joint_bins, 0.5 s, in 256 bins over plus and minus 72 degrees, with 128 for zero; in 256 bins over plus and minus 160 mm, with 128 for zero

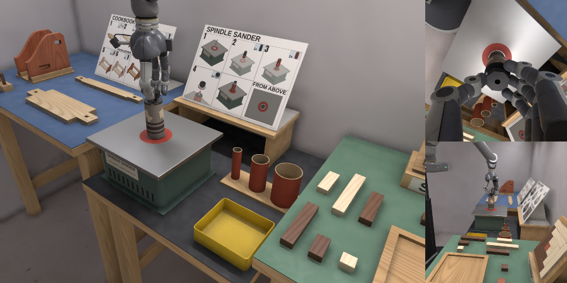R joints 24 56 42 101 -66 53 -11, 609 75 1038, 0 0 -100, 74 67 0, 34, tips 0 -27 175, 30 22 177, 0 30 178, -30 23 177. Torso joints 995. Camera 129 -654 1399, 60 60 -53, 71 -70 3

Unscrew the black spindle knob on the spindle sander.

133 133 137 127 117 135 34 33 128 126 129 128 128 128 128 128 128 128 128 128 128
